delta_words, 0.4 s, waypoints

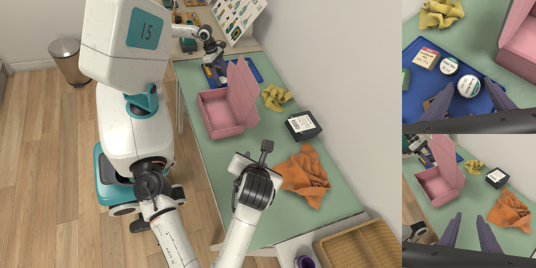R 232 594 263, 32 74 59, 88 0 -47, 38. L 202 817 831, 47 84 -28, -50 0 -86, 75. Base. Camera 844, 9 86 50, 99 -10 0

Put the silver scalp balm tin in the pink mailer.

R right 0 L right 2 down 2 near 1 tipaway 0 close 26 B500500500
